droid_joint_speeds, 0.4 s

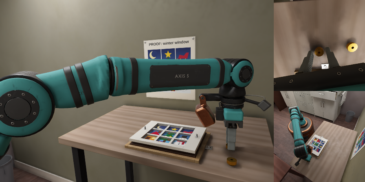R joints 48 43 50 0 86 -142, 731 -733 23, 0 0 -100, -100 -7 0, 35. Camera 93 -699 326, 90 39 -20, 39 -92 -6

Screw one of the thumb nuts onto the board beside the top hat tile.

[0.00, 0.00, 0.02, 0.00, -0.02, 0.00, 0.68]
